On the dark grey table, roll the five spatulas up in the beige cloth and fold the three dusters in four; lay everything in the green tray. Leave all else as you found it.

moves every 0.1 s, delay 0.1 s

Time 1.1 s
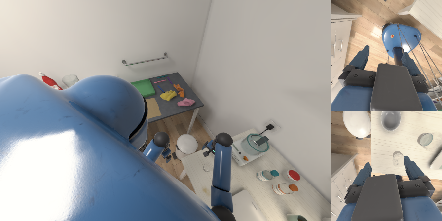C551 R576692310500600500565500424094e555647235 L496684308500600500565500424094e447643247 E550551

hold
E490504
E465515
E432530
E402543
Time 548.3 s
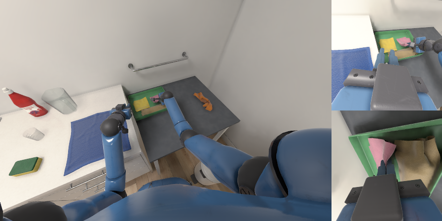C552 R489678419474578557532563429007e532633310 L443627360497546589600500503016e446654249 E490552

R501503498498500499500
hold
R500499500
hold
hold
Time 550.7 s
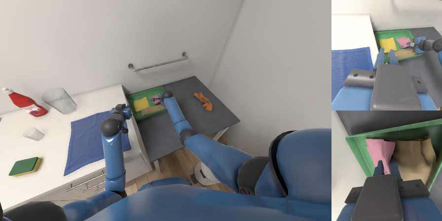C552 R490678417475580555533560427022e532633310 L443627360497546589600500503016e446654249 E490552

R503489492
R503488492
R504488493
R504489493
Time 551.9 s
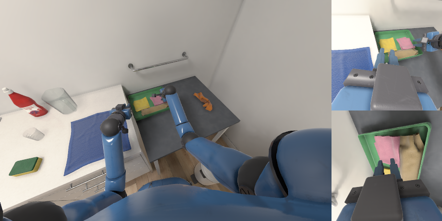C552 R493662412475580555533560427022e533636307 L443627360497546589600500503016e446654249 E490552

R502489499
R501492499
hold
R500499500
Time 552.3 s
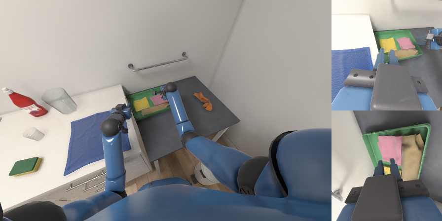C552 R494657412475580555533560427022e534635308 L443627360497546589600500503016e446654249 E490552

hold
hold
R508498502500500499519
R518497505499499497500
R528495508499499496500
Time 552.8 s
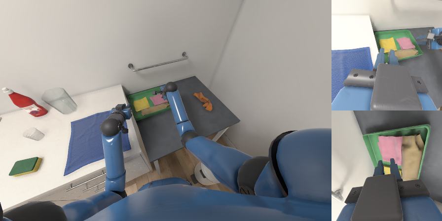C552 R496656412476580555533560427022e534635308 L443627360497546589600500503016e446654249 E490552

R536494510499498496500
R539493510499498495500
R540494510498498494500
R539494510498498495500
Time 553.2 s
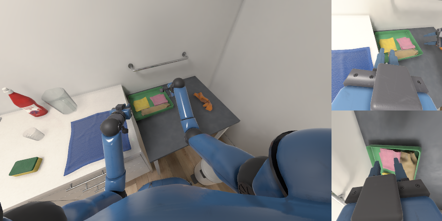C552 R510654416480582553539557427041e539633312 L443627360497546589600500503016e446654249 E490552

R539493511499499495500
R540496510499499494500
R540498510499498494500
R539501511499498495500
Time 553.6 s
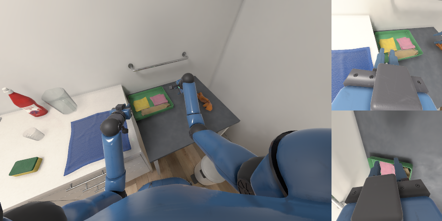C552 R528652421486585551545551427041e545630317 L443627360497546589600500503016e446654249 E490552

R539505511498498495500
R539506511498498495500
R539507510499498494500
R539506510499498494500
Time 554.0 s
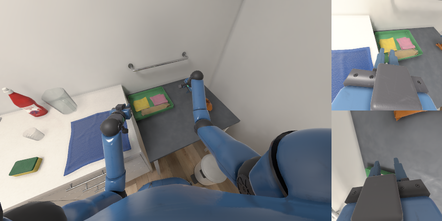C552 R545654426490587548551546427041e551625321 L443627360497546589600500503016e446654249 E490552

R539506510499499495500
R540506511499499495500
R538506510499498494500
R530504508499498495500
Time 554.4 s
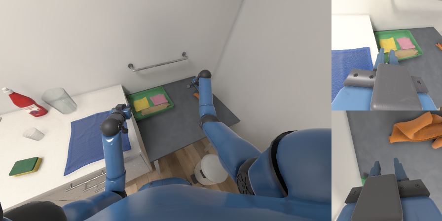C552 R563657431496589546557540428041e558620325 L443627360497546589600500503016e446654249 E490552

R522503506499499497500
R511501503
hold
hold
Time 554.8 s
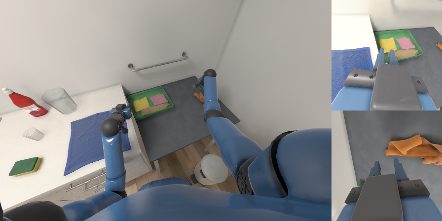C552 R573658433500589545560536428041e562616328 L443627360497546589600500503016e446654249 E490552

hold
R500500500
R500501500501498499494
R500501500501495497500
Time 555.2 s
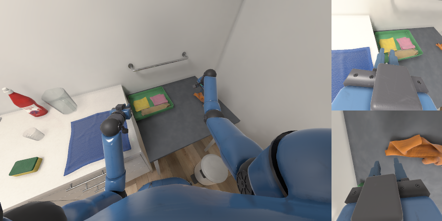C552 R573658433500589545560536429041e562616328 L443627360497546589600500503016e446654249 E490552

R500502499501491495500
R500503499501487493500
R501504498501485492500
R501504499502484491500
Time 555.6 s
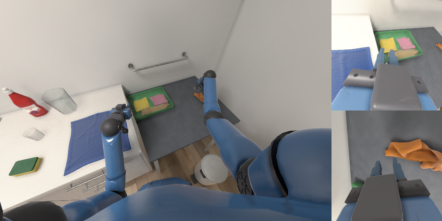C552 R573659433500589546571532438035e562617327 L443627360497546589600500503016e446654249 E490552

R501504499502484491500
R500504499502484492500
R500504499502485492500
R500504499502485491500
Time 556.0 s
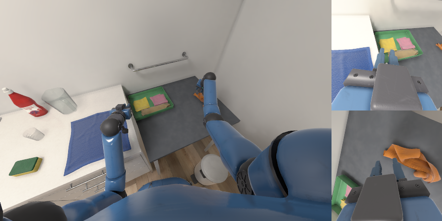C552 R573661433500587549588523459035e562620325 L443627360497546589600500503016e446654249 E490552

R500503499501484491500
R500504498501484492500
R501504498502484492500
R500504499502484491500
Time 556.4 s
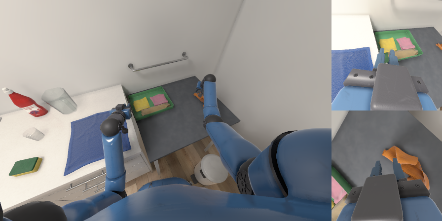C552 R573663432500586551598511482035e562622324 L443627360497546589600500503016e446654249 E490552

R500504499502485491500
R500504499501485492500
R500506500501484492500
R500509502502485492500
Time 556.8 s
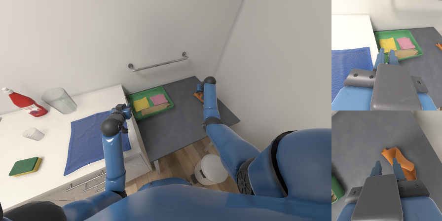C552 R574665432498585553600498506035e562624322 L443627360497546589600500503016e446654249 E490552

R501514503502485492500
R501516505501485492500
R500515507501488493500
R500515507501492495500
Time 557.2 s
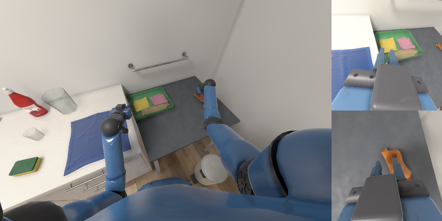C552 R574671433496584554595486529035e563623323 L443627360497546589600500503016e446654249 E490552

R499515508501495498500
R499515509
R500512509
R499509507
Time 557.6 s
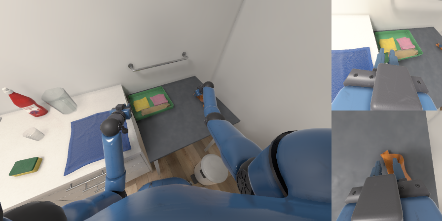C552 R573678437495584555591481537035e564617327 L443627360497546589600500503016e446654249 E490552

R499506504
hold
hold
hold
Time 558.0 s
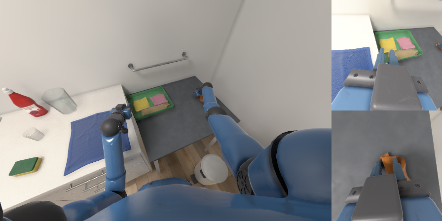C552 R573681439495584555591481537035e564612330 L443627360497546589600500503016e446654249 E490552

hold
R500499500500500499496
hold
R500500499500500500500
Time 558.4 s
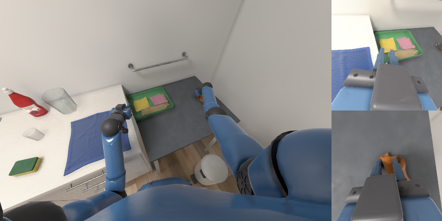C552 R573681439496584555591481537035e564613330 L443627360497546589600500503016e446654249 E490552

hold
hold
R500499500500500500496
hold
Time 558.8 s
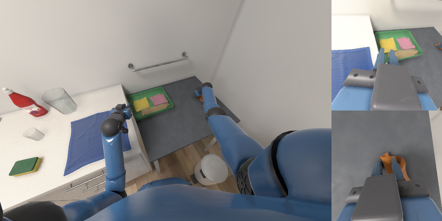C552 R573681439496584555591481537026e564613330 L443627360497546589600500503016e446654249 E490552

R500499500500500500496
hold
R500500500500500500496
hold
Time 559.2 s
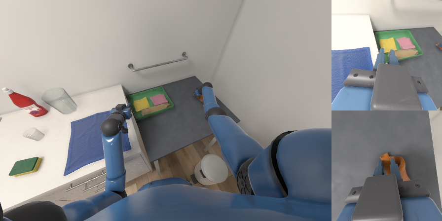C552 R573681439496584555591481537018e564613330 L443627360497546589600500503016e446654249 E490552

R500500500500500500496
R500499500
R500499500500500500496
hold
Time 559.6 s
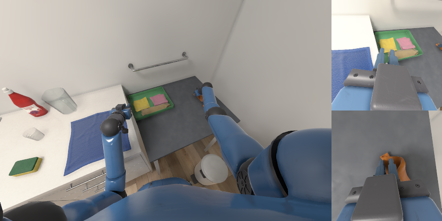C552 R573681439496584555591481537010e564613330 L443627360497546589600500503016e446654249 E490552

R500500500500500500497
hold
R500499500500500500497
hold
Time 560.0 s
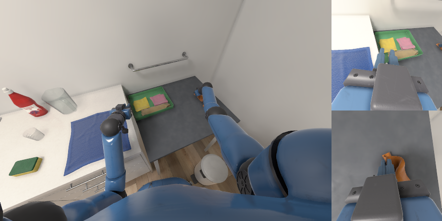C552 R573681439496584555591481537002e564612330 L443627360497546589600500503016e446654249 E490552

hold
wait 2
R500500499500500500505
hold
R500500500
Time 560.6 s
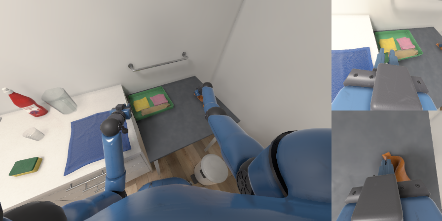C552 R573681439496584555591481537002e564613330 L443627360497546589600500503016e446654249 E490552

hold
hold
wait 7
R500498500 L500498500
R500492500e500494499 L500492500e500493501
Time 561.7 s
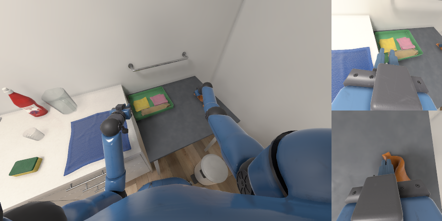C552 R573681439496584555591481537002e564612330 L443627360497546589600500503016e446654249 E490552

R500485499e500485500 L500485500e500484500
R500478499e500480499 L500478500e500479500
R500474499e500482498 L500474499e500478504
R500475499e500482498 L500475499e500479504
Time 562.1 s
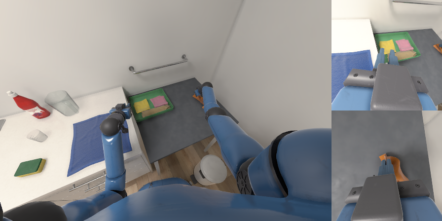C552 R573680439496584555591481537002e564614330 L443626360497546589600500503016e446655250 E490552

R500479500e500480500 L500479500e500480501
R500481500e500480500 L500481500e500480499
R500480500e500480500 L500481500e500480499
R500480500e500480500 L499480499e500480499
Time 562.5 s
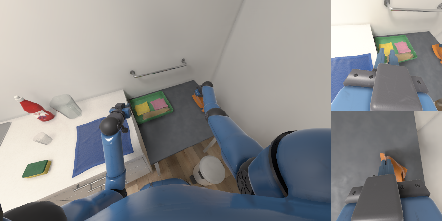C552 R573679439496584555591481537002e564615330 L443625360497546589600500503016e446654251 E490552

R500480500e500480500 L499480499e500480500
R500481500e500480500 L500481500e500480500
R500483500e500479501 L500484500e500481497
R500489500e500480502 L500490500e500484494
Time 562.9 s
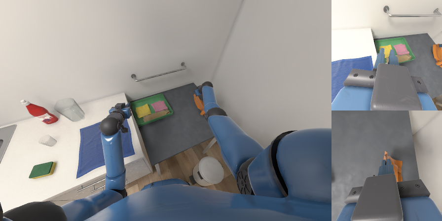C552 R573679439496584555591481537002e564614330 L443625360497546589600500503016e446654251 E490552

L500496500
hold
hold
hold
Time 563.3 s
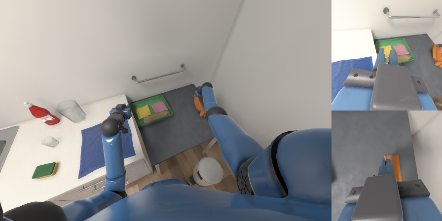C552 R573681439496584555591481537002e564612331 L443627360497546589600500503016e446654249 E490552

hold
hold
hold
R499493497500498499500
R497486495501496498500
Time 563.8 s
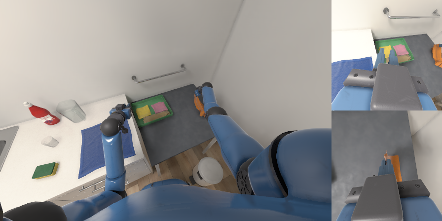C552 R573680439496584554591481537002e564612330 L443627360497546589600500503016e446654249 E490552

R496478493501494497500
R495473491501492496500
R495470490501491496500
R495470490501491496500
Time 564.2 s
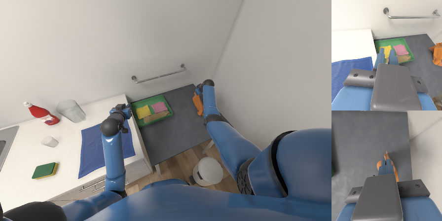C552 R572670436495583555585475546002e563620325 L443627360497546589600500503016e446654249 E490552

R496471490501491496500
R495471490501491496500
R495471490501491496500
R494471491501491495500
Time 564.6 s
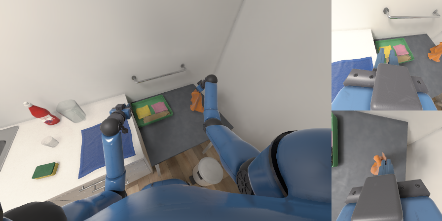C552 R569657431492582556577469556002e562625321 L443627360497546589600500503016e446654249 E490552

R491473491501490495500
R488475491501489495500
R485476491501488494500
R483477492501488494500
